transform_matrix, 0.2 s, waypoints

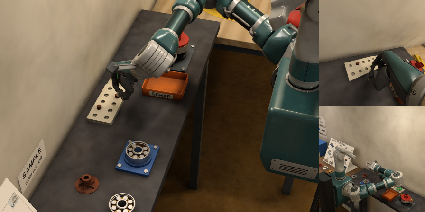R 523 -69 64, 17 9 -98, 70 -71 6, 2, tips 18 34 106, 19 57 107, 6 45 64, -10 43 57, -22 41 53. Camera 81 957 1025, 22 -71 -67, -95 -31 1
matrix: 0.691 0.701 0.173 0.523 0.698 -0.710 0.093 -0.069 0.188 0.056 -0.981 0.064; gripper: 0.002; thumb: 0.018 0.034 0.106; index: 0.019 0.057 0.107; middle: 0.006 0.045 0.064; ring: -0.010 0.043 0.057; little: -0.022 0.041 0.053

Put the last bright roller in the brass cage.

matrix: 0.566 0.810 0.154 0.499 0.802 -0.584 0.121 -0.038 0.188 0.055 -0.981 0.065; gripper: 0.001; thumb: 0.018 0.037 0.104; index: 0.019 0.055 0.106; middle: 0.006 0.044 0.064; little: -0.021 0.041 0.053
